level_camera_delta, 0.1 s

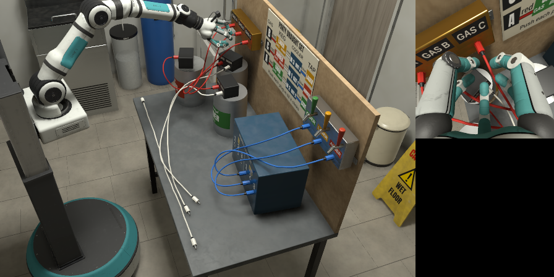R 94 1016 1797, 84 53 9, -47 80 -36, 39, tips 0 -27 146, 26 -8 146, 16 22 146, -17 22 146, -25 -8 146. Base. Camera 1452, 0 68 74, 100 0 0

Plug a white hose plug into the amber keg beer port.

R449495488527518511503t500499500i501500500m501501501r500501501l498499501 B500500500
